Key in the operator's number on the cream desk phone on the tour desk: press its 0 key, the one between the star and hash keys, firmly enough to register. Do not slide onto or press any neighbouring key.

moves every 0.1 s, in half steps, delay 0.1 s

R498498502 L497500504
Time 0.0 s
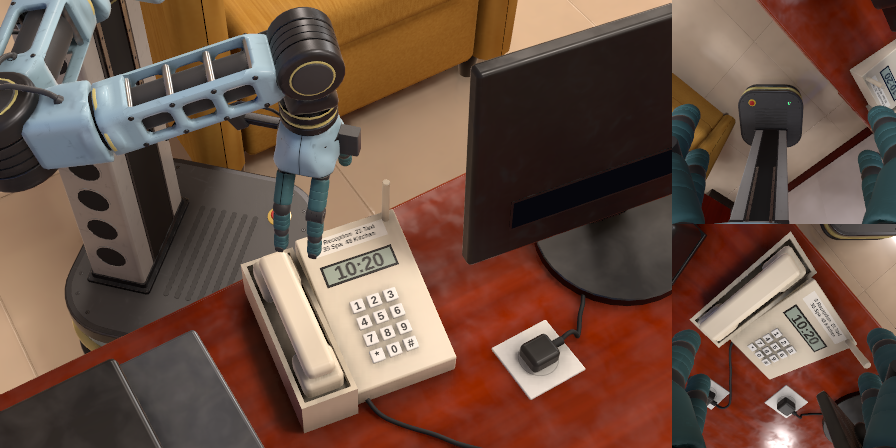C554 R489743443500600500526500597112t519434631i519566631m481566631r481434631e415704435 L530703514500600500474500403112t519566631i519434631m481434631r481566631e500669582

Rt500507503i500497502m500497502r500503502
Rt500532509i500484506m500484506r500516506
R499498504t500560506i500465509m500465509r500535509
Rt500579492i500456507m500456507r500544507
Rt500573477i500459503m500459503r500541503
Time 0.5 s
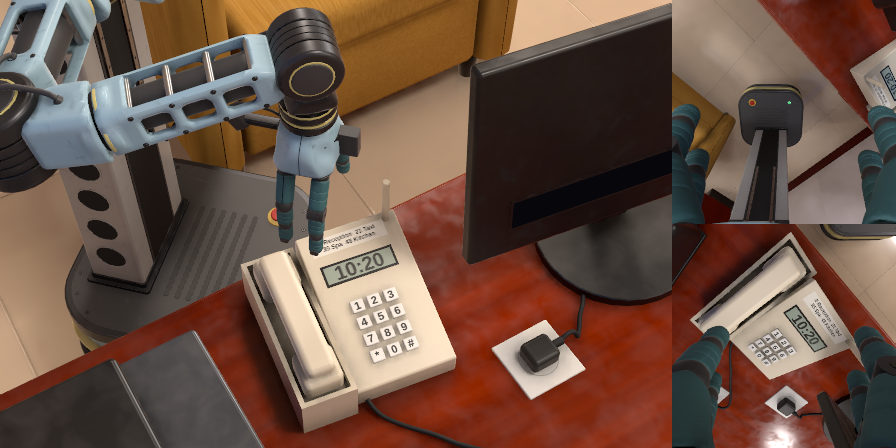C554 R489743443500600500526500597072t519464640i519552637m481552637r481448637e415704435 L530703514500600500474500403112t519566631i519434631m481434631r481566631e500669582

Rt500543480
Rt500518488i500492500m500494500r500506500
Rt499513490i500490500m500498499r500502499
Rt495504496i500483494m500498495r500502495
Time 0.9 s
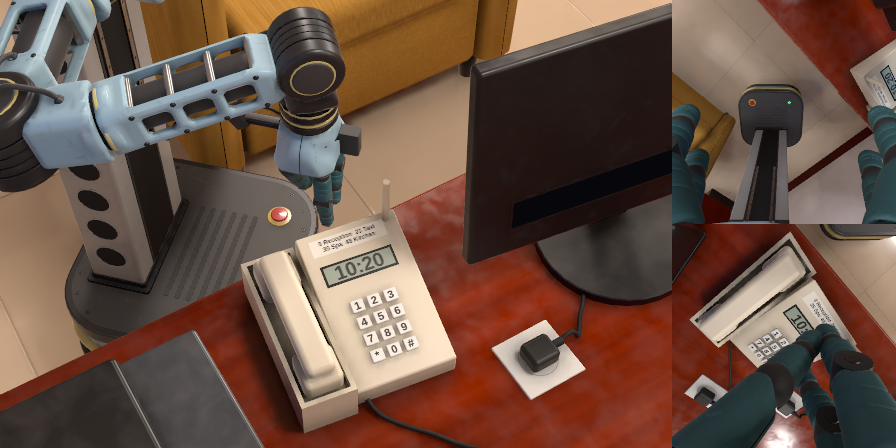C554 R489743444500600500526500597000t519520629i519531641m481515640r481485640e415704435 L530703514500600500474500403112t519566631i519434631m481434631r481566631e500669582

Rt489492501i500478482m500496482r500504482
Rt485482503i500484471m500495470r500505470
Rt487482502i500489471m500500471r500500471
Rt493488501i500494477
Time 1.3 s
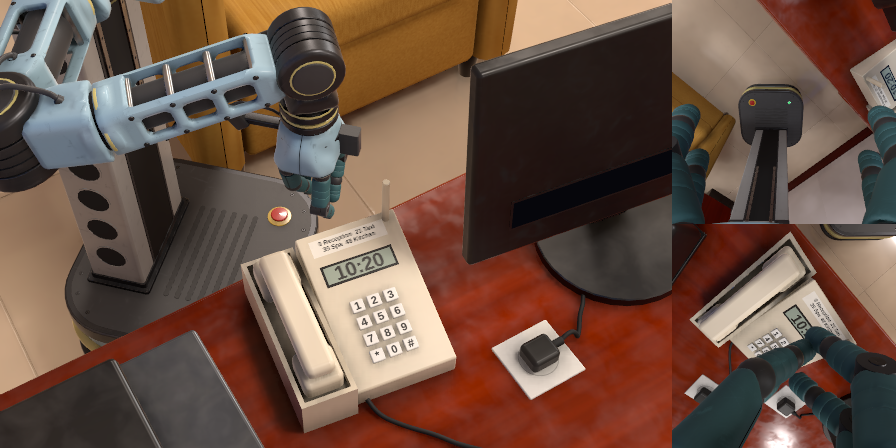C554 R489743444500600500526500597000t508512630i519520631m481510626r481490626e415704435 L530703514500600500474500403112t519566631i519434631m481434631r481566631e500669582

Rt497494500i500500490
Rt499498500i500502497m500502496r500498496
Rt499500500i500500497m500501498r500499498
R505506495500500502500i500499496
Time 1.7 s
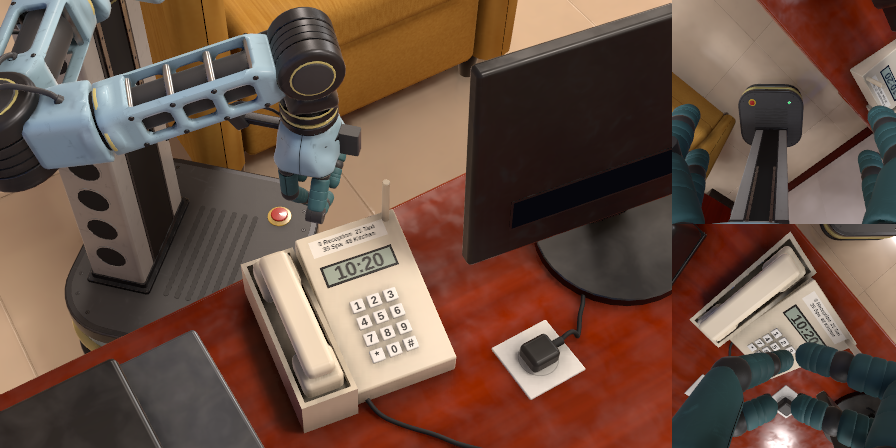C554 R489743444500600500526500597000t502499632i519515610m481512606r481488606e415704435 L530703514500600500474500403112t519566631i519434631m481434631r481566631e500669582

R519516483497498506500
R537534464496496512500t499501500i500498498
R551548448495496515500i500499499
R564564436495496519500
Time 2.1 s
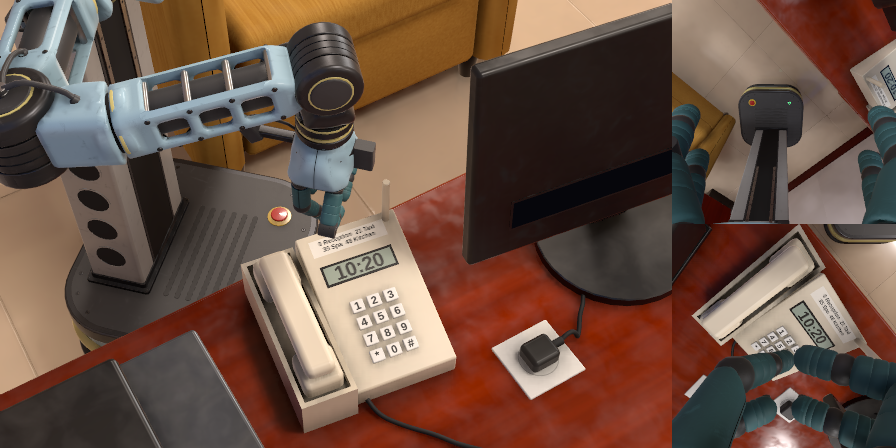C554 R493746439495600499525502597000t501500632i519513606m481512606r481488606e419702435 L530703514500600500474500403112t519566631i519434631m481434631r481566631e500669582

R570576433494494521500
R575586438492494521500
R578594446492492523500
R576596460492492521500
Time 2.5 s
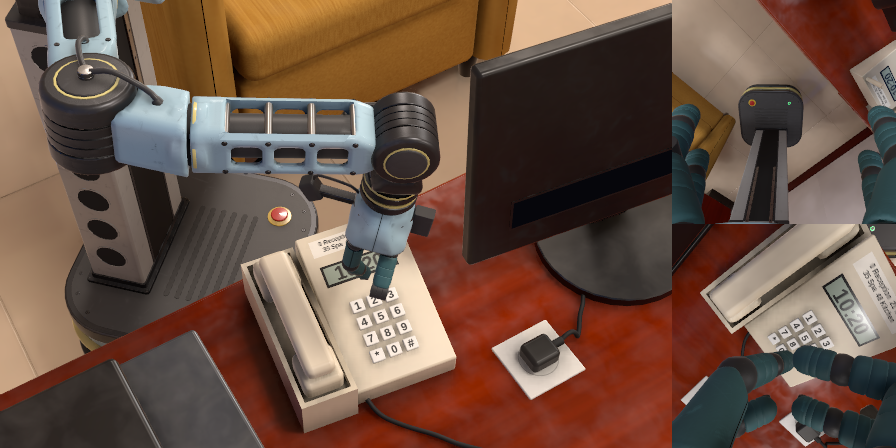C554 R505760428481598497521507597000t501501632i519513606m481512606r481488606e436698436 L530703514500600500474500403112t519566631i519434631m481434631r481566631e500669582

R569596473493492519500
R553588487491494515500
R536578494492496513500
R516562499494496509500
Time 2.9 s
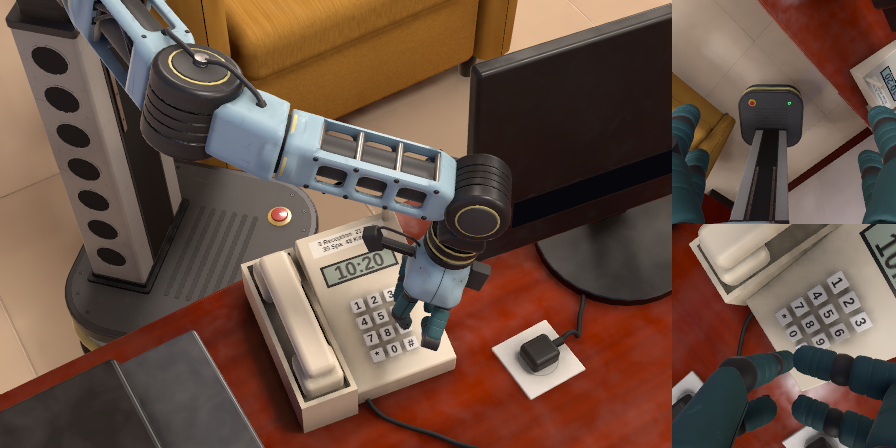C554 R516776423469595493516512598000t501501632i519513606m481512606r481488606e459704445 L530703514500600500474500403112t519566631i519434631m481434631r481566631e500669582

R504548501495496507500
R498530502
R497514504
hold
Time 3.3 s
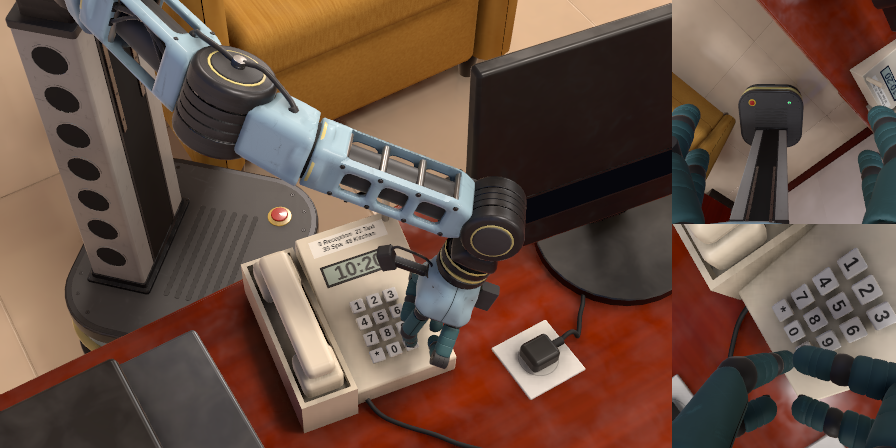C554 R517784422465593491514515598000t501501632i519513606m481512606r481488606e467709450 L530703514500600500474500403112t519566631i519434631m481434631r481566631e500669582

hold
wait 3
R497496504
R495496505
hold
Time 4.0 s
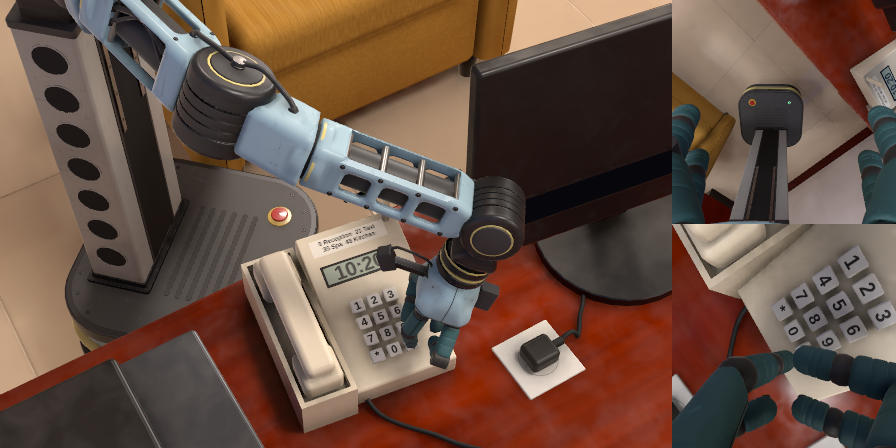C554 R518784422465593490514515598000t501501632i519513606m481512606r481488606e466710450 L530703514500600500474500403112t519566631i519434631m481434631r481566631e500669582

hold
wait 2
R493500503
R489502502
R486502502
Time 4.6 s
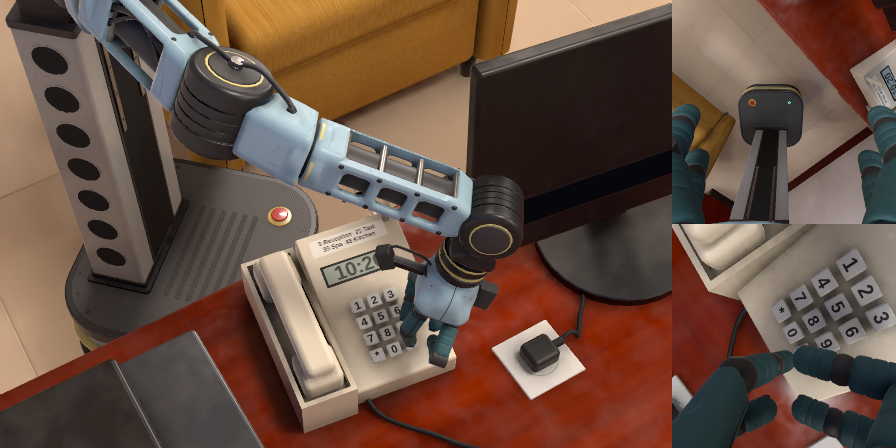C554 R517784423465593490514515598000t501501632i519513606m481512606r481488606e466709449 L530703514500600500474500403112t519566631i519434631m481434631r481566631e500669582

R485504504
R487504504
R487506504
R488508502
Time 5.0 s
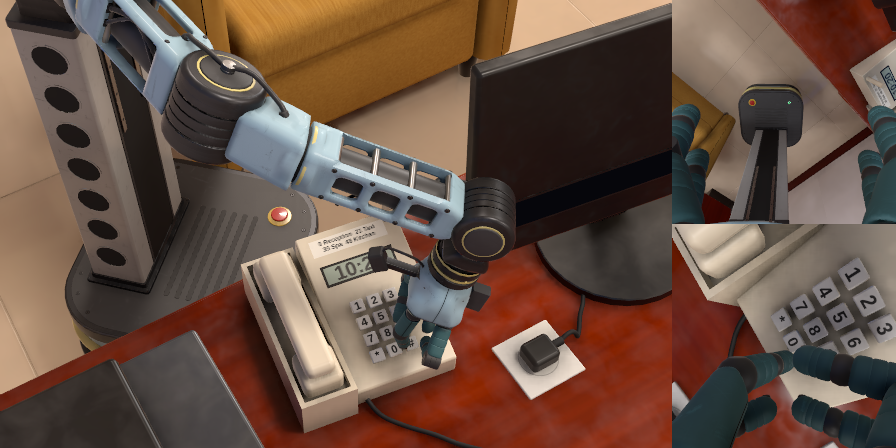C554 R515785423465593490514515598000t501501632i519513606m481512606r481488606e464709448 L530703514500600500474500403112t519566631i519434631m481434631r481566631e500669582

R489508504
R489510504e504500501
R491508505
R495508505
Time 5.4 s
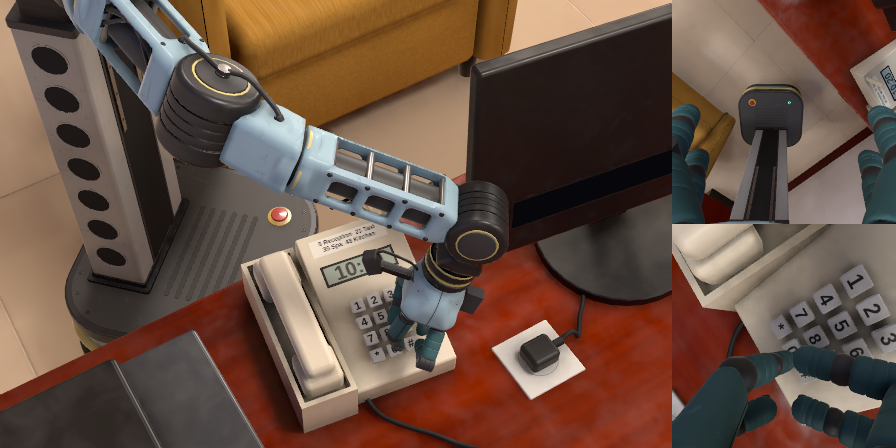C554 R513787423465593490514515598000t501501632i519513606m481512606r481488606e463709447 L530703514500600500474500403112t519566631i519434631m481434631r481566631e500669582

R497508506
R497508506
R497506506
R497504506
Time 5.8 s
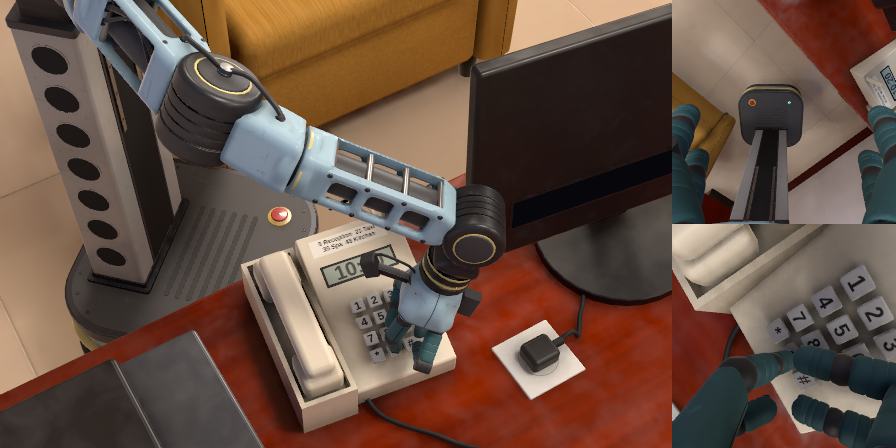C554 R513789423465593490514515598000t501501632i519513606m481512606r481488606e463709447 L530703514500600500474500403112t519566631i519434631m481434631r481566631e500669582

R497504506
hold
R497502504
R497502504
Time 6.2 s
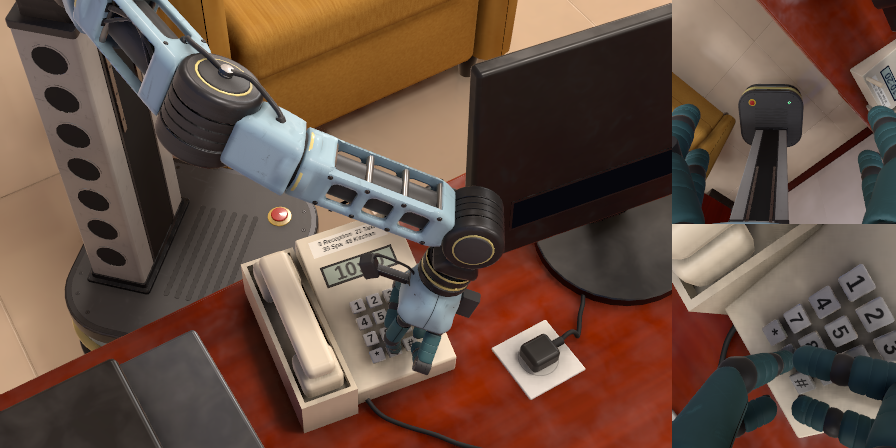C554 R513790424465593490514515598000t501500632i519513606m481512606r481488606e463710447 L530703514500600500474500403112t519566631i519434631m481434631r481566631e500669582

R497504504
hold
R498498502
hold
R498498502
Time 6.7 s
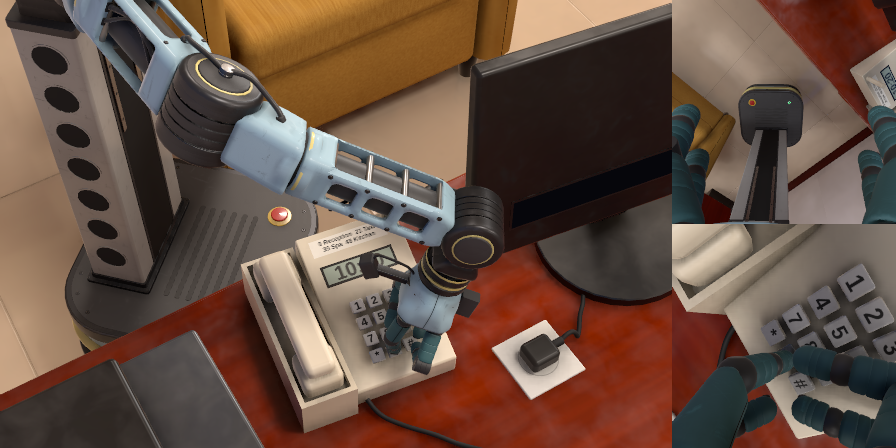C554 R513790424465593490514516598000t501500632i519513606m481512606r481488606e463710447 L530703514500600500474500403112t519566631i519434631m481434631r481566631e500669582

hold
Rt500500501
hold
R498496502
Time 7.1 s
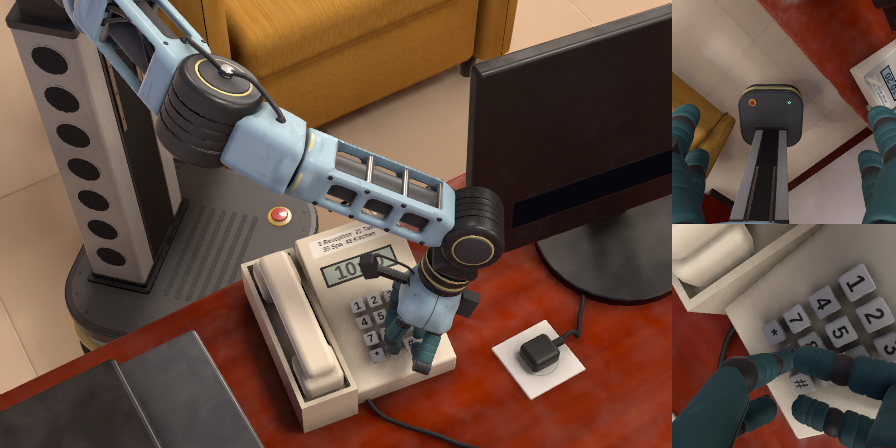C554 R513790424465593490514515598000t501501632i519513606m481512606r481488606e463710447 L530703514500600500474500403112t519566631i519434631m481434631r481566631e500669582

R498488500t500498500
R501480496t500500499
R501472494
R501472496
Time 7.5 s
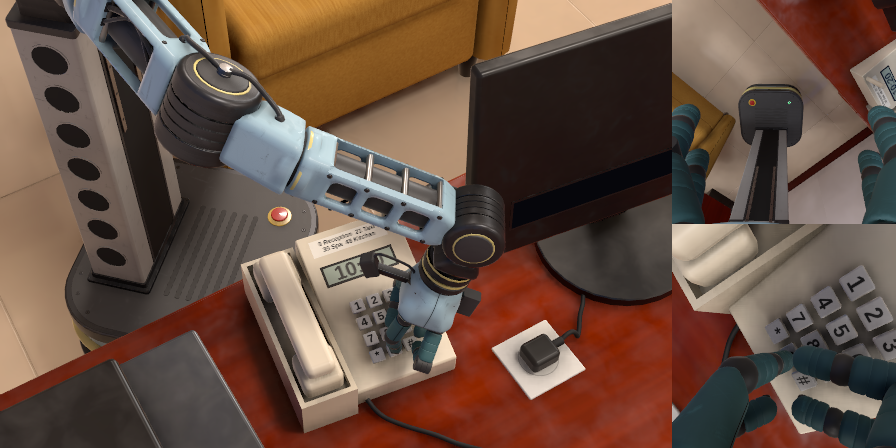C554 R513788423465593490514515598000t501500632i519513606m481512606r481488606e463709447 L530703514500600500474500403112t519566631i519434631m481434631r481566631e500669582

hold
R498490502
hold
hold
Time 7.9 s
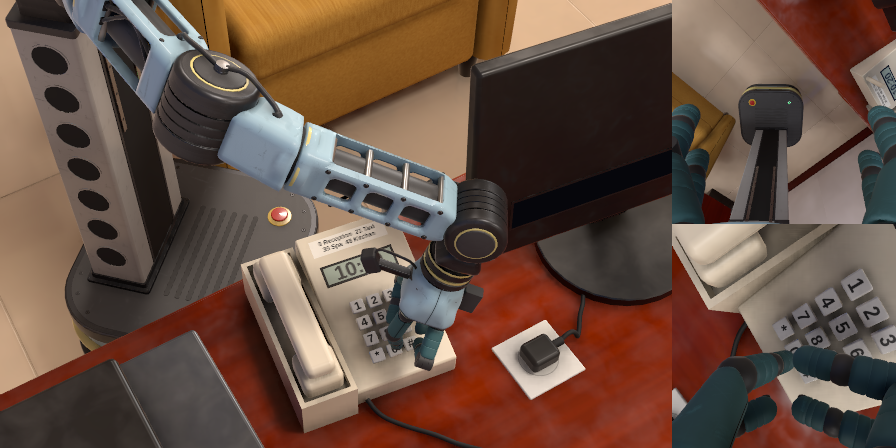C554 R513785422465593490514515598000t501501632i519513606m481512606r481488606e462708447 L530703514500600500474500403112t519566631i519434631m481434631r481566631e500669582

hold
R498476500
R496452497
R490422498
R480404499
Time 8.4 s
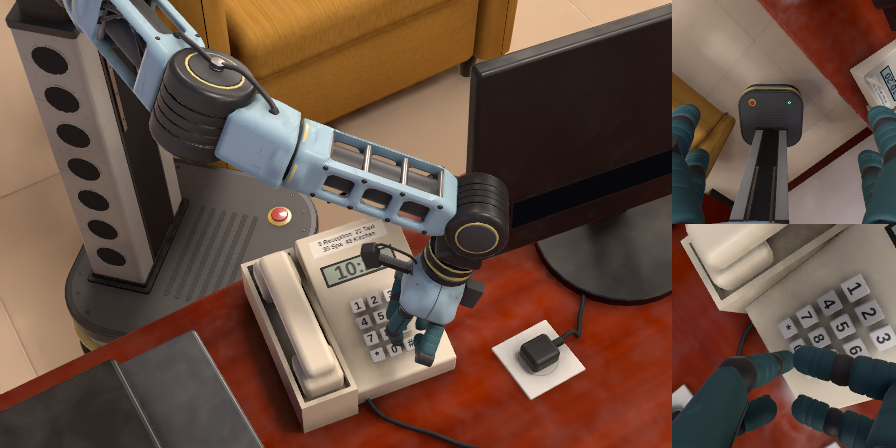C554 R513781422465593490514515598000t501501632i519513606m481512606r481488606e462706446 L530703514500600500474500403112t519566631i519434631m481434631r481566631e500669582

R468392497
R457388491
R448392485
R441400480
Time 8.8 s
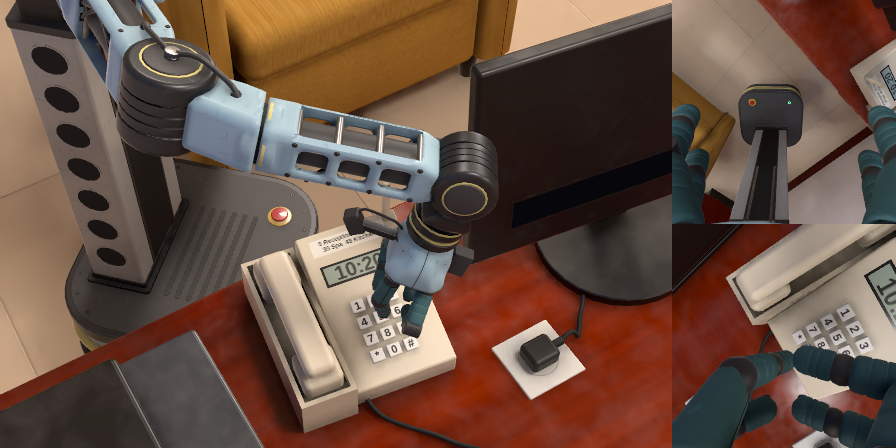C554 R508763421466594490514516598000t501501632i519513606m481512606r481488606e454699442 L530703514500600500474500403112t519566631i519434631m481434631r481566631e500669582

R442416480
R448434481
R466458486
hold
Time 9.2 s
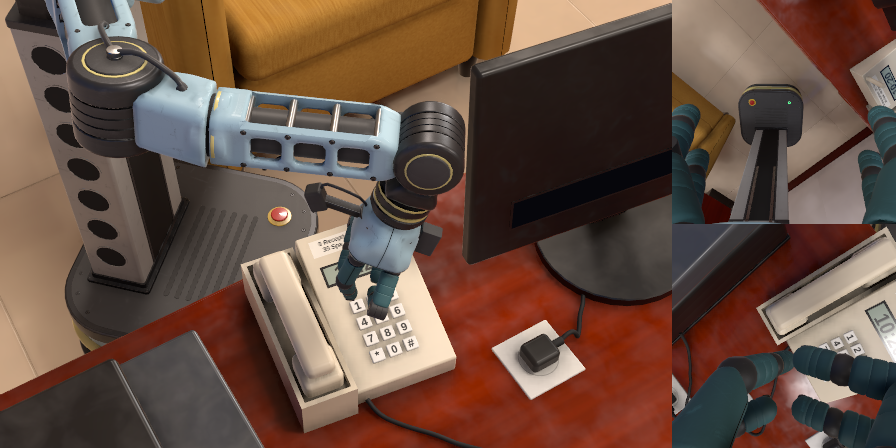C554 R499749417466594490514515598000t501501632i519513606m481512606r481488606e443695439 L530703514500600500474500403112t519566631i519434631m481434631r481566631e500669582

hold
hold
hold
R497498504t500499500
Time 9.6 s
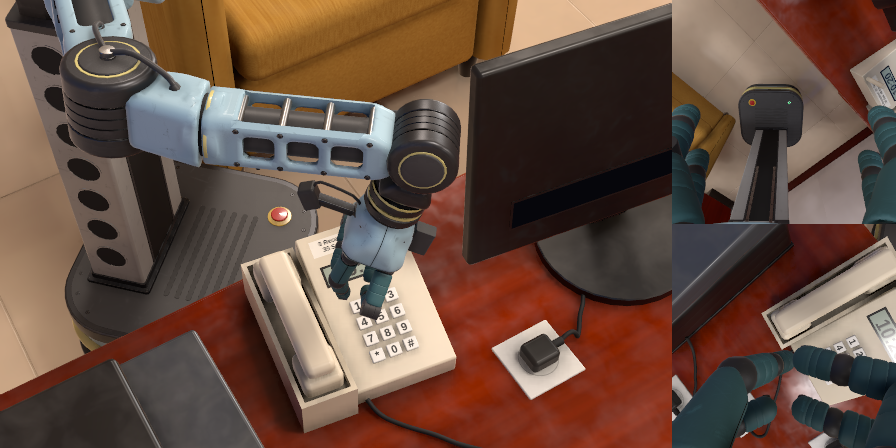C554 R498748416465593490514515598000t501501632i519513606m481512606r481488606e442695438 L530703514500600500474500403112t519566631i519434631m481434631r481566631e500669582

Rt502490504i500505508m500506508r500494508
Rt507470507i500521522m500521522r500479522
Rt511450503i500541525m500541525r500459525
Rt513448497i500547517m500547517r500453517
hold
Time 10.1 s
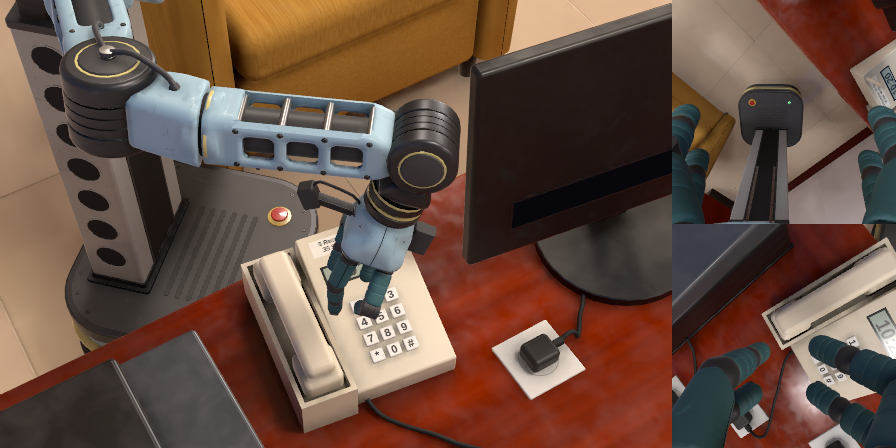C554 R498748416465593490514515598042t508473639i519530625m481530625r481470625e442695438 L530703514500600500474500403112t519566631i519434631m481434631r481566631e500669582

Rt505480494i500519500m500519500r500481500
Rt504491496
hold
hold
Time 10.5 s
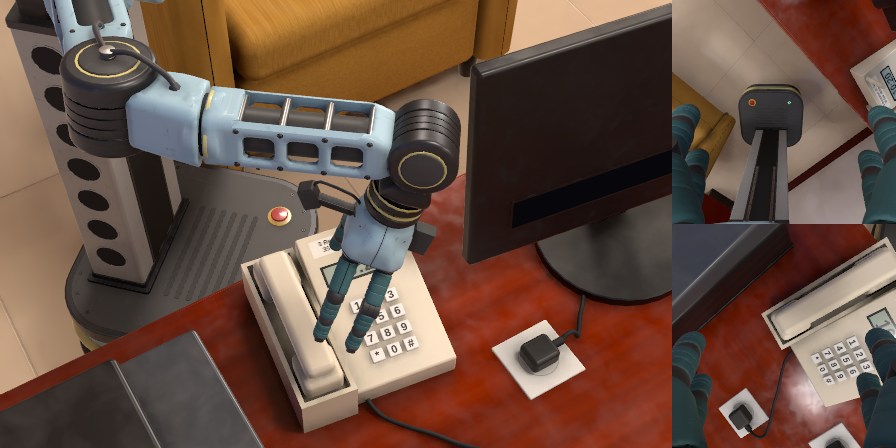C554 R498748416465593490514515598112t517436632i519565631m481565631r481435631e442695438 L530703514500600500474500403112t519566631i519434631m481434631r481566631e500669582

hold
hold
hold
hold
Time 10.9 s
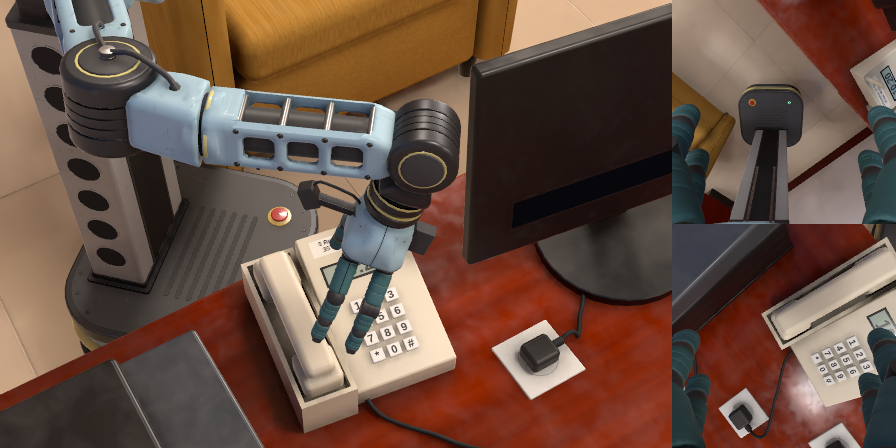C554 R498748416465593490514515598112t519434631i519566631m481566631r481434631e442695438 L530703514500600500474500403112t519566631i519434631m481434631r481566631e500669582

hold
hold
hold
hold
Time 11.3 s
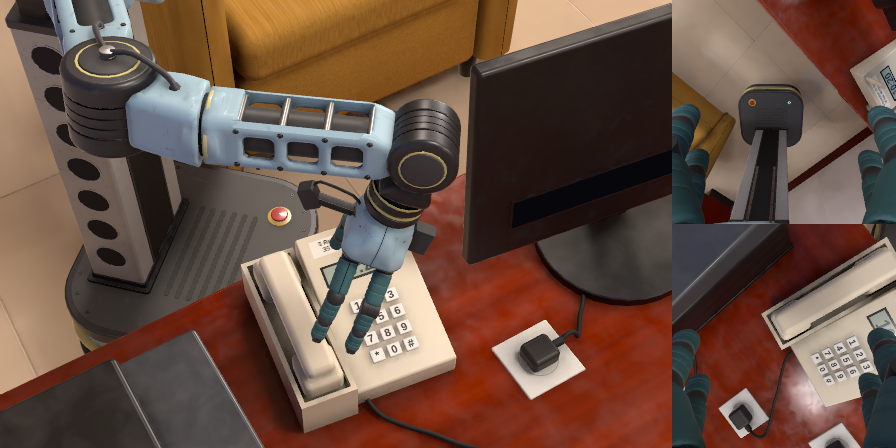C554 R498748416465593490514515598112t519434631i519566631m481566631r481434631e442695438 L530703514500600500474500403112t519566631i519434631m481434631r481566631e500669582

done
